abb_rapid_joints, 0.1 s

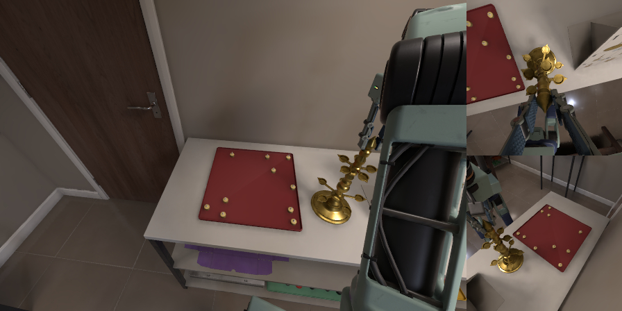R joints -16 36 -32 66 14 92 151, 556 -39 351, -18 -4 -98, 27 -96 -1, 30. Torso joints 407. Camera -4 166 727, 66 27 -70, 38 -93 0
MoveAbsJ [-15.6,36.0,-32.1,65.7,13.5,92.5,151.0], vmax, fine, tool0;
g_MoveTo 29.8;
Set_torso [407.4];

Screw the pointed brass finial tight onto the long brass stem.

MoveAbsJ [-15.7,36.0,-32.1,65.8,13.3,92.3,151.0], vmax, fine, tool0;
g_MoveTo 0.0;
